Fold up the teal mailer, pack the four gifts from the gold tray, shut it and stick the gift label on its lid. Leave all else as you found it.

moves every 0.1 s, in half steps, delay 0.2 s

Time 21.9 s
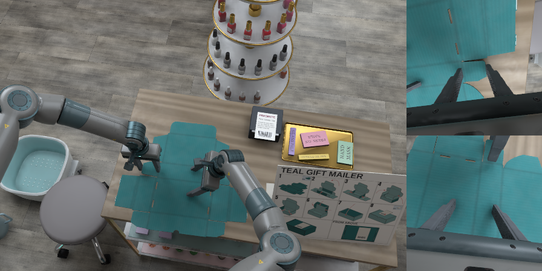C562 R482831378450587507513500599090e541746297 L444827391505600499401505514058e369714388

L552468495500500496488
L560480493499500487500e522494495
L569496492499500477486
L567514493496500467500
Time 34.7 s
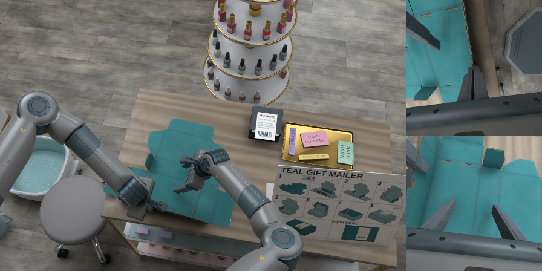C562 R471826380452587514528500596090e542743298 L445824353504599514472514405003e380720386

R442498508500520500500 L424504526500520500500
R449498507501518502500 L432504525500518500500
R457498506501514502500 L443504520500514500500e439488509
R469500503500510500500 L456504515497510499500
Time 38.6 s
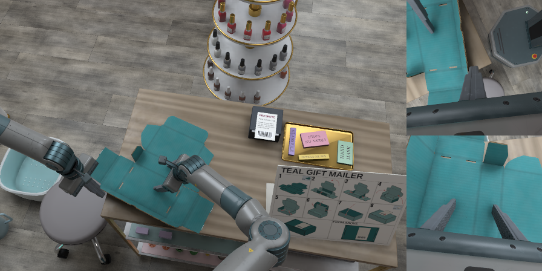C562 R456831382455586523546500589090e536745304 L401816361531594484454500411000e307712381

L487560525e467552479
L509546535
L522528545
L532514558
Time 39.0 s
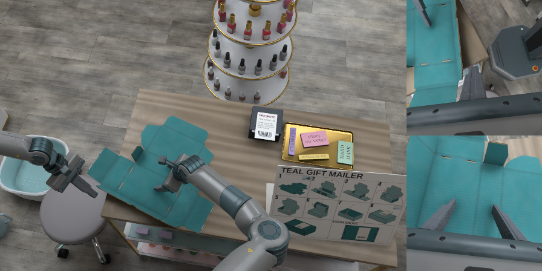C562 R456831382455586523546500589090e536745304 L397825364544586476454499411000e295722375

L540504566
L555502561
L571502548
L581502526e578506534
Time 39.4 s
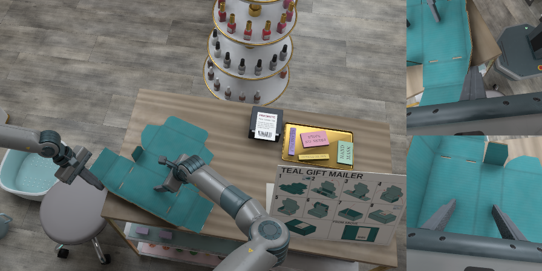C562 R456831382455586523546500589090e536745304 L402827372544586476454499411000e300724377

L584502503e580498533
L577506482
L564510468
L546512460
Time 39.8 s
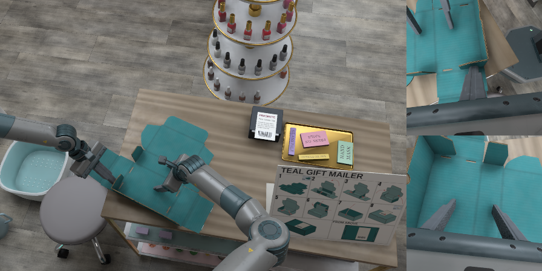C562 R456831382455586523546500589090e536745304 L416827376544587476454499411000e314725383

L530512459
L514510463
L506508469
L502504480
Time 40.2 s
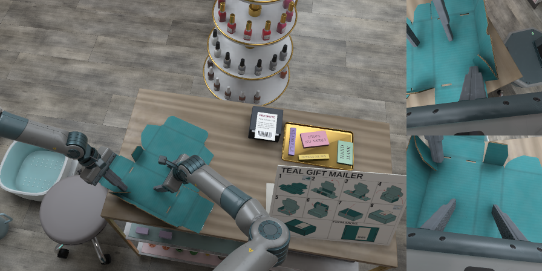C562 R456831382455586523546500589090e536745304 L422829370544587477454500411000e320725385

hold
L504492509
R494534496499500498466 L511482530
R496510495501498497500 L524476544
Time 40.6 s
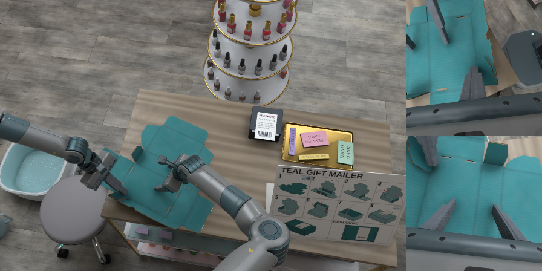C562 R456831382455586523546500589090e536745304 L422829367544587477454500411000e321725386

R502478490500496496500e507476501 L535476546e527490508
R521450473503484488500 L548480536e544494511
R546426456509468481500 L556486524e556496513
R563426425516446471500 L561490506
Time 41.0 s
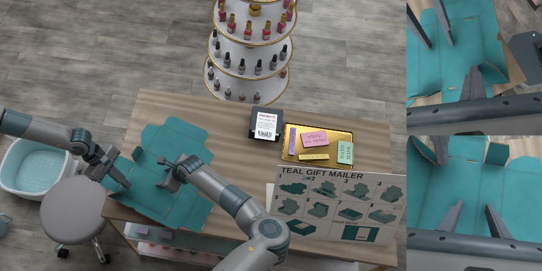C562 R456830382456587522545500590056e536745304 L426826374544586476454499411000e322724386

R570444400518430466500 L559498494
R572468395516418462500 L544502492
R573484403514414463500
R571496417510410463500e526454474
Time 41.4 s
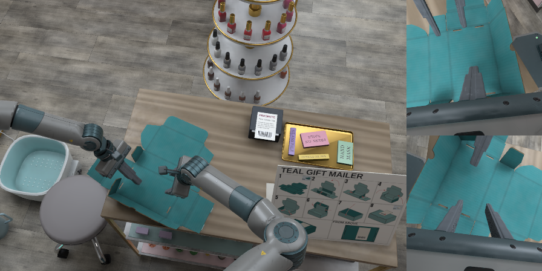C562 R467819368466592518509485598056e546731297 L437825375544587476453499411000e333724388

R570502426506408465500e515460485 L501502497500500500540
R567506434505408465500e509464492 L503510497500500500540
R566510441505408465500e505472496 L504520494500500500540
R563516449503412468500e502478499 L504534494500500500540
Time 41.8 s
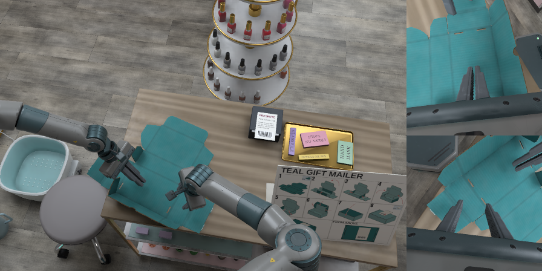C562 R477819357477597510464482591056e549725293 L438825375544587476454499411021e334724389

R558524457502416471500e501482502 L502544495500500500540
R547540468501430478500 L503548497502500499516
R537554475500446485500 L505548496
R524546485500468491500 L504542494500500500500
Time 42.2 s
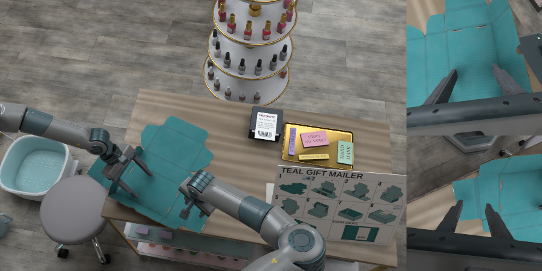C562 R487822349490599505422490562056e550721292 L439831374544587476453499411090e336727389

R514532492
R506514499499494498500 L502542495
hold
hold
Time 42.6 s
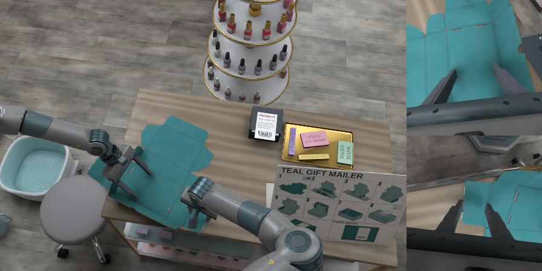C562 R491828346495600504412494546056e550723292 L439831375545586476454500411089e336729388

hold
R506502504
R509506507
R507514506
R504522505
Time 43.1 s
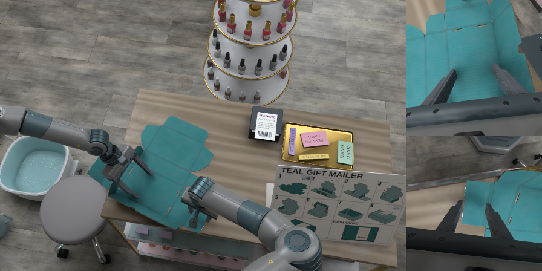C562 R491829346495600503411494546056e550724293 L439831375545586476454500411089e336730388

R501524502
R499522503
R493514505
R488506507
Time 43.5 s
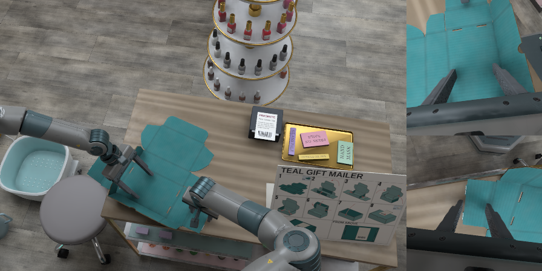C562 R492831347495600503411494546056e549725293 L439831375545586476454500411089e336730388

R488498507
R490492507
R494484507
R492474508
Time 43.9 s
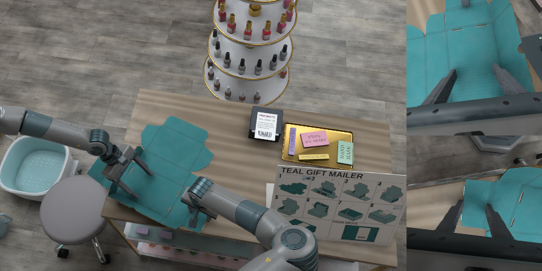C562 R491833347496600503411495546056e548726295 L439831375545586476454500411089e336730388

R491468508
R487462510
R480458513
R470454517e490468517
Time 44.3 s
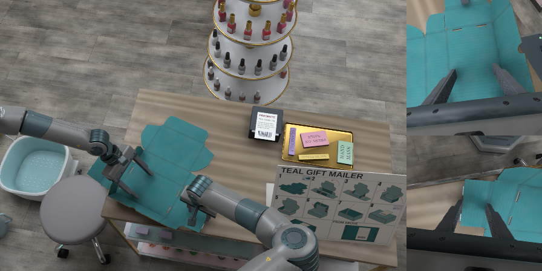C562 R490830348496600502411495546057e548725295 L439831375545586476454500411089e336729388

R457456525e479472531
R446462530
R446474530
R456486524502500506472
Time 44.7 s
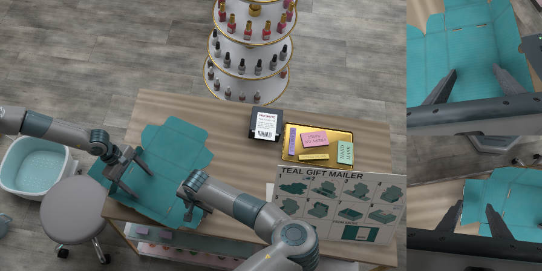C562 R487822349496600502411496546058e547720297 L439831375545586476454500411089e336729388

R480484498505500511500
R497476469508500518461
R495466439514500527500
R477470418517500534500
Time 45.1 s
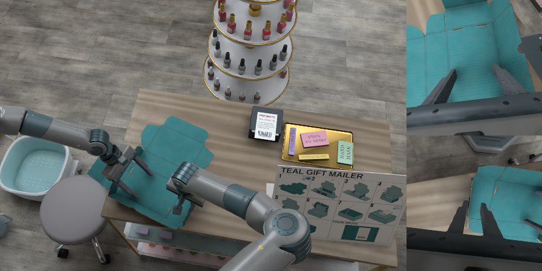C562 R480818353495600502411495546031e544718302 L439831375545586476454500411089e336729388

R451482402518498540500
R503500507499500498500e493500509 L502500499500500500500
Re474488546 L498500501500500500500
R518504551
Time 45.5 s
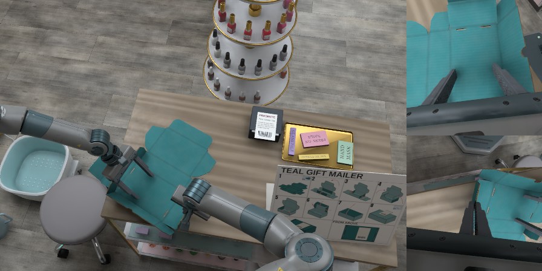C562 R479813343481597512414477546005e554719285 L439831373545586475451500413089e336729388

hold
hold
hold
hold
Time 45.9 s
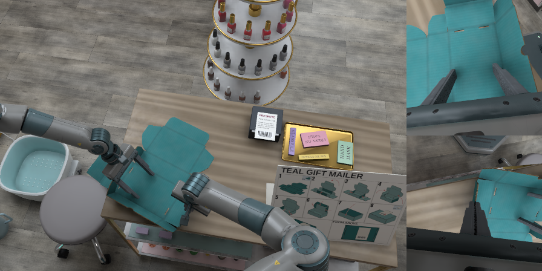C562 R481814347486599508413484548002e551718290 L439831375545586475451500413090e336729388

hold
R498500501502498499540 L500494496
R497500499502498499540 L497488493
R499500498502500499540 L493488490
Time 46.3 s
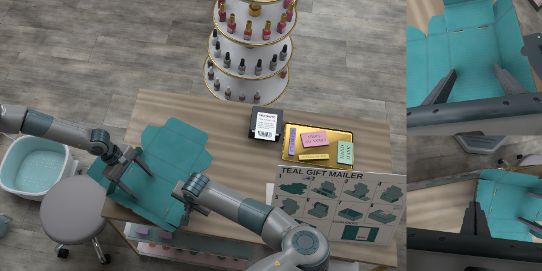C562 R481814347486599508413484547002e551718291 L439831374545586475451500413090e336729388

R498500496500500500500 L488496488
L491510489
R499500498500500500484 L495524493
R501500497 L500532496
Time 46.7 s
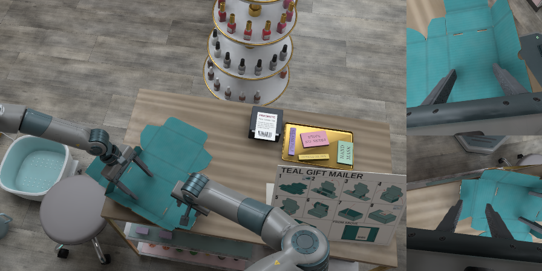C562 R481814347486599509413484547056e551718291 L438830373545586475451500413090e335728388

R503500497 L500534496
R504498498 L500536496
R500494496
R484488479503500507490 L500536496
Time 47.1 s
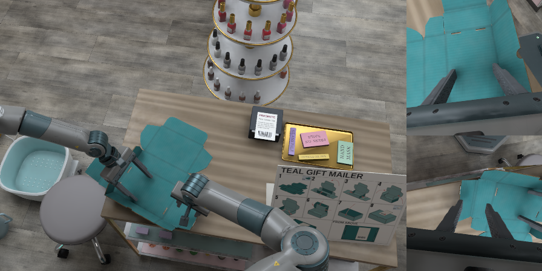C562 R481814347487599509413484546056e551718290 L438831372545586475451500413090e335729388

R465482454506500515460
R446488425511500526500
R431496408517500534500
R424512405520500541500
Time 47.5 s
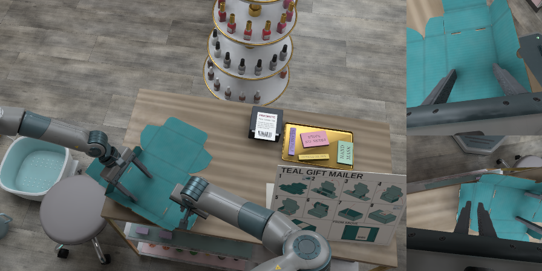C562 R479812344484598510413481546001e553718288 L438831372546585475451500413090e335730388

R421528414520500541500e532574403
R434558444516500532500e515580435
R452580475511500521500e498578470
R482574514
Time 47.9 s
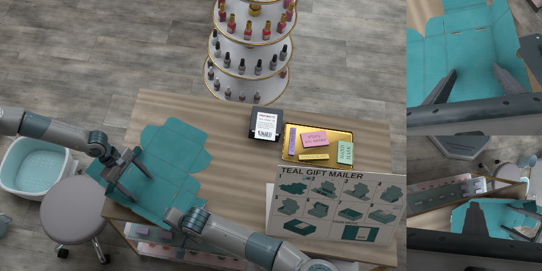C562 R467814329465591520419460543000e559727273 L438831372545585475451500413090e335730388

R509550546
R528524569
R534508577
R521502584
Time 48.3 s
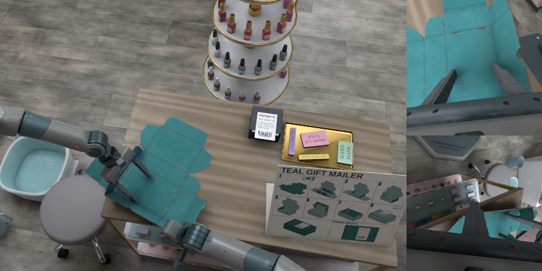C562 R462825329457587524423450541000e559737270 L438831372545585475451500413090e335730388

R499502588
R472502582e467500573
R452502571500500500500e460504578
R442506552
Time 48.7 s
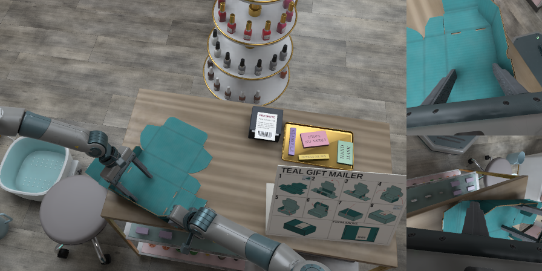C562 R466826341456587524424450541000e556735277 L438831372545585475451500413090e335730388

R438510533
R441512515
R449512503
R461510491
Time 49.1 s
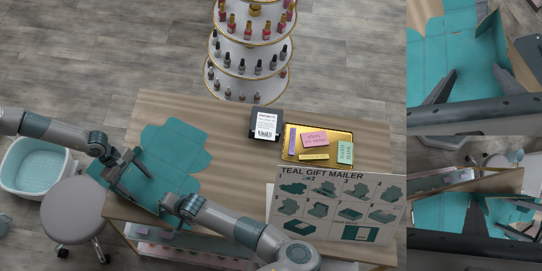C562 R458827351456587524423450541000e550736288 L438831372545585475451500413090e335730388

R473506488
R484504489
R494500496
R515488513
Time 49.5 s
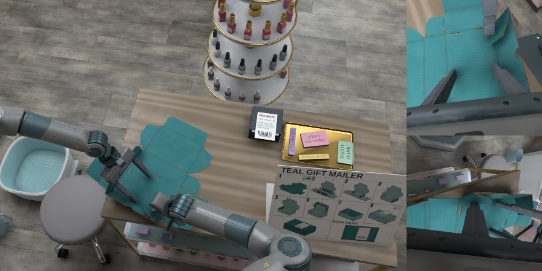C562 R450828350457587524423450541000e547740292 L438831372545585475451500413090e335730388

R536476532
R556462550497500497500
R571454558494500492500
R579454555489500481500e494422531
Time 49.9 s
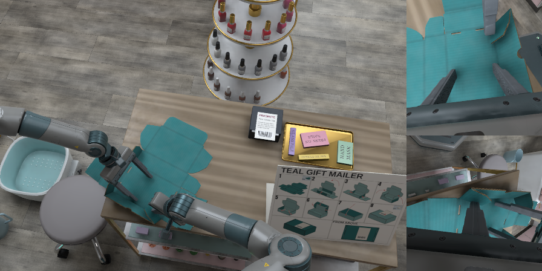C562 R452826352457587524423450541000e548737292 L438831372545585475451500413090e335730388

R582460549485500471540
R588478547480500465540
R596496550479500461540
R596516554479500461516
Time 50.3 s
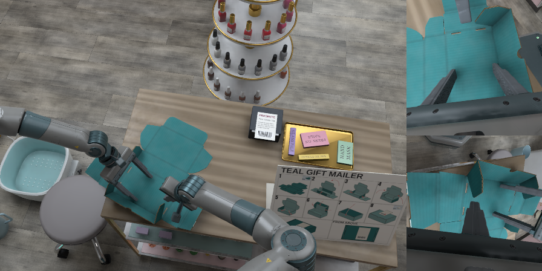C562 R465819361466592519419461543027e546725297 L438831372545585475451500413090e335730388

R589532553480500463500
R569548544484500468500
R549554533487502475500
R528544518
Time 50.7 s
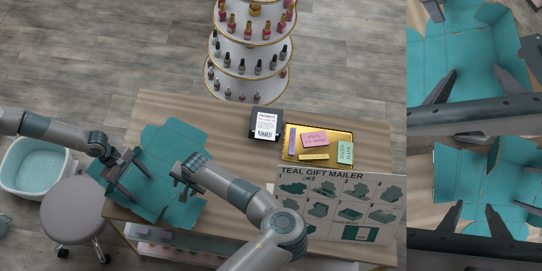C562 R478821369484598509413481546056e541721304 L438831372545585475451500413090e335730388

hold
R506510504500500496500
hold
hold
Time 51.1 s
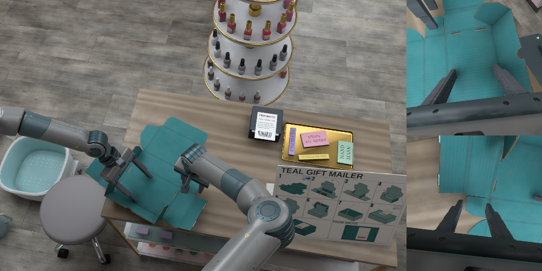C562 R484828373494600503412493548056e535724310 L438831372546585475451500413090e335730388

hold
hold
hold
R505504502
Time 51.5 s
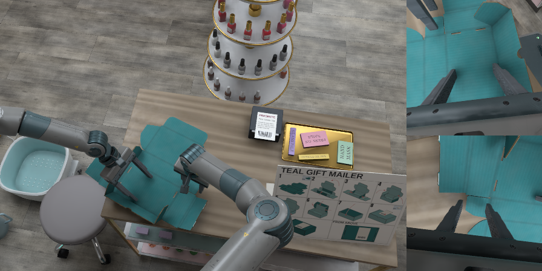C562 R484828373495600503412494547056e535724311 L438831372546585475451500413090e335730388

hold
R505504502
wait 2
R497512503499502503500
R493524505
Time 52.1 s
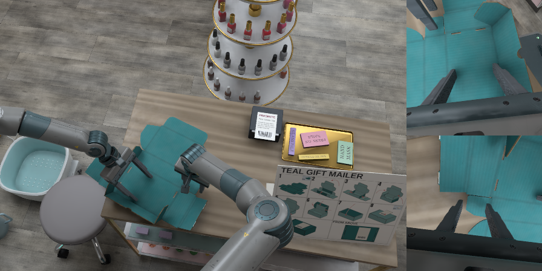C562 R485829373495600503412494547056e535724311 L438831372546585475451500413090e335730388

R493528505
R493522505498502501500
R493512505500502500500
R490506507
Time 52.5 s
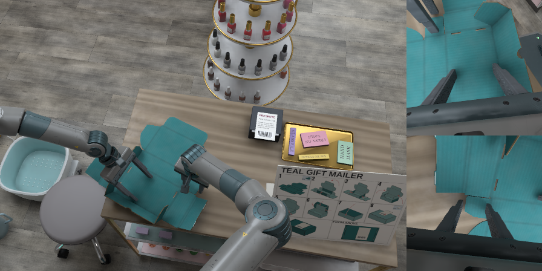C562 R484832374494600503413494548056e534726311 L438831372546585475451500413090e335730388

R490500507
R490494507
R493484505e499484503
R493476505
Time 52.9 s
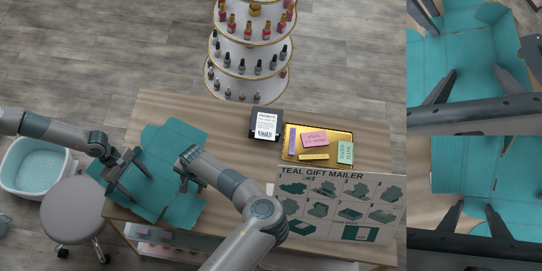C562 R483833374495600503413494549056e532727313 L438831372545585475451500413090e335730388

R492468506
R488464507
R481460511
R472456516
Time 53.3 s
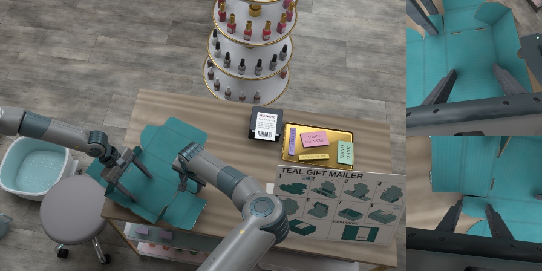C562 R482829375495600503413494549057e532723313 L438831372545585475451500413090e335730388

R463460520
R455470526502500504488
R449482529505500511500
R443494534511498519481
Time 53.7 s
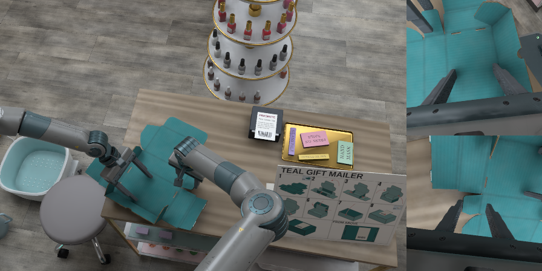C562 R480823376496600502413495549058e531720315 L438831372545585475451500413090e335730388

R452502530516500526500
R455508526519500533494
R459520522520500537500
R462532523520500537500
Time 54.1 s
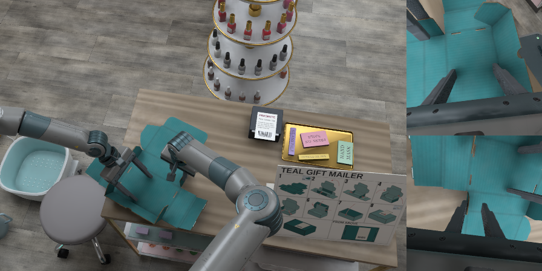C562 R471820381488599506414486548036e529722316 L438831372546585474451500413090e335730388

R469544518516500526500
R476550515509500516500
R487538510
R495516504
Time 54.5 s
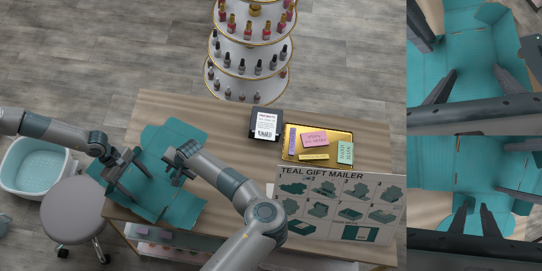C562 R464825385470594516418466546030e533731311 L438831372546585475451500413090e335730388

R507480497
R518448490499500498500e517462493
R529420485492500486500e511424504
R535406480485504476540
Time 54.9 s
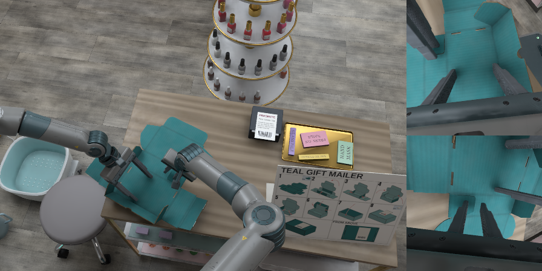C562 R463828386467593518419462545030e533735311 L438831372546585475451500413090e335730388

R536418478473526479540
R535438476464550487540
R533460475459570496540
R529472476459580501540
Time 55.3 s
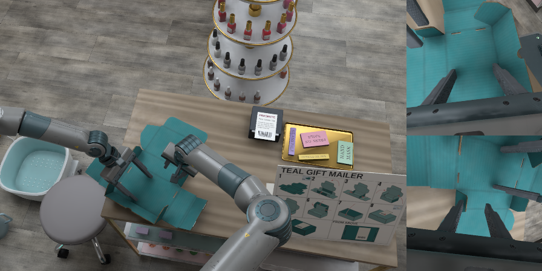C562 R468815383476596513418473551068e534722312 L438831372546585475451500413090e335730388

R526482480460584502522
R520490480460584502500e488488512
R517498484460584502500
R513502485460582502500
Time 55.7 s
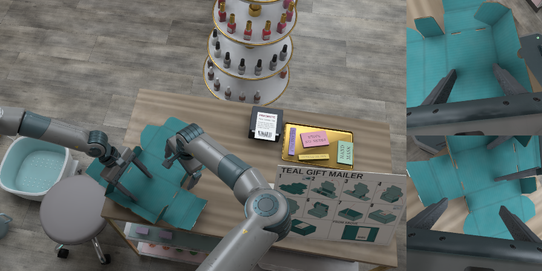C562 R473809379480598500447489584128e533717313 L438831372546585475451500413090e335730388

R511506486460582502500
R510510487460582502500
R506522489461580502500
R502536490464574503500
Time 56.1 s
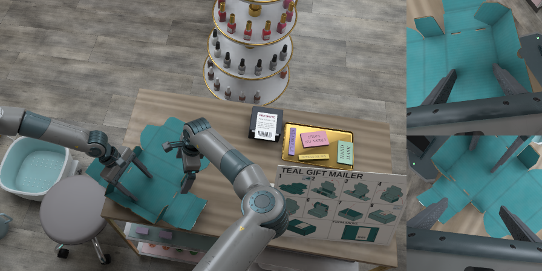C562 R475809376476596488491510599128e531717315 L438831372546585475451500413090e335730388

R501556493472558501500
R500566496483538501500
R500554496491520500500
hold
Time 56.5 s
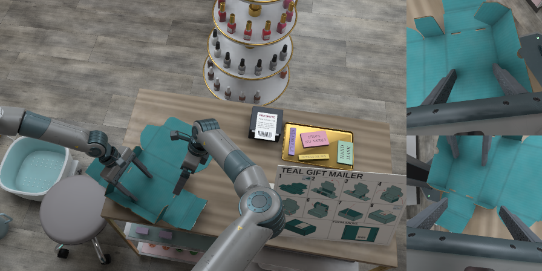C562 R475814375468593480532530590128e530721316 L438831372546585475451500413090e335730388

hold
hold
hold
R494502492
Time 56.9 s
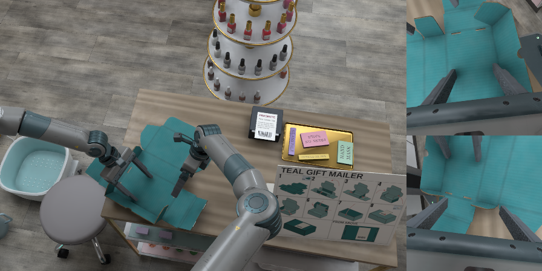C562 R475820374466592479540534585128e529726316 L438831372546585475451500413090e335730388

R488500483
R485492476503500501500e511484495
R485484476e515474489
R484476474504500498500e517474488
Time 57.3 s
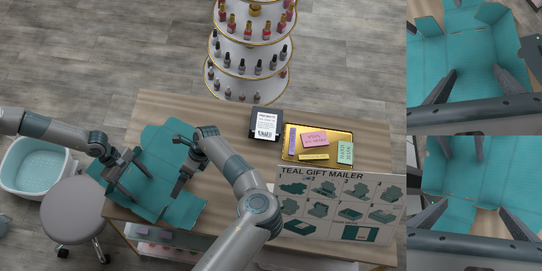C562 R474820373466592480540534585128e529726316 L438831372546585475451500413090e335730388

R481476471506502498500e517472488
R478480464508502494500e521470482
R474486459512502493500e521462482
R470492452514504492500e517464484
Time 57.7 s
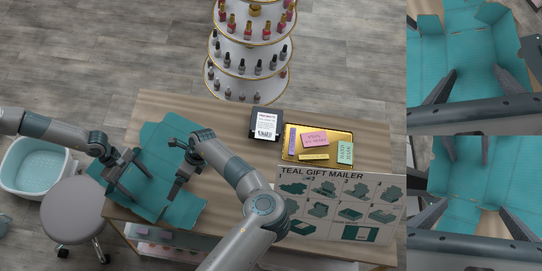C562 R472817370468593484541529586128e532720313 L438831372546585474451500413090e335730388

R469500448514504492500e515470485
R469504448512504493500e510474489
R467510449508502494500
R466518447505502496500
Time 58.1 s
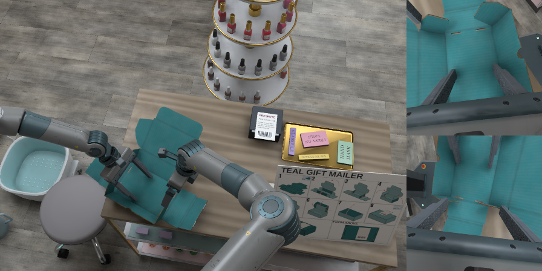C562 R468814364474596496545516588128e536713310 L438831372546585474451500413090e335730388

R466524447505502496500
R475530458510504493500
R487532475514504492500
R495528489508504494500
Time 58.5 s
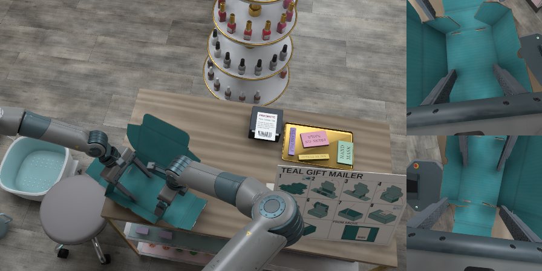C562 R462815357478597504547507588128e537709309 L438831372546585474451500413090e335730388

R501520497501502497493
R504516500494500501500
R508514508493500503485 L500532496501500502460
R509516511494500502500 L497506497501500502460
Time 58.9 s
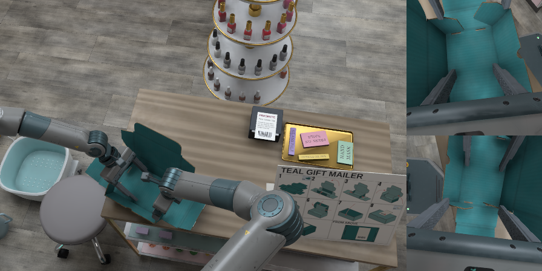C562 R461817355481598511549499587121e536708309 L438831372546585475451500413090e335730388

R510516513497500499481 L490472498502500504460
R511518510499500498500 L473432499507504501460e468442501
R507516506501500497489 L455390498514510498460e442412497
Re492506508 L430380511525522491460e408414484
